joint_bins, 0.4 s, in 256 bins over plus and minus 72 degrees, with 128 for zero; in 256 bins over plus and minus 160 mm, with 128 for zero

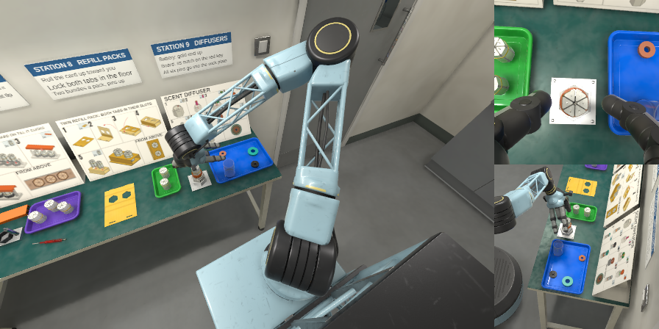R joints 47 56 83 137 79 -66 12, 604 101 162, 47 -8 -88, -12 -99 3, 54, tips 0 -39 178, 30 123 159, 0 38 180, -30 125 157. Torso joints 500. Camera 6 167 845, 54 -30 -79, -49 -87 0

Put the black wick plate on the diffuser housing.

128 128 128 128 128 128 128 255 128 97 125 128 128 128 128 159 125 128 128 128 128
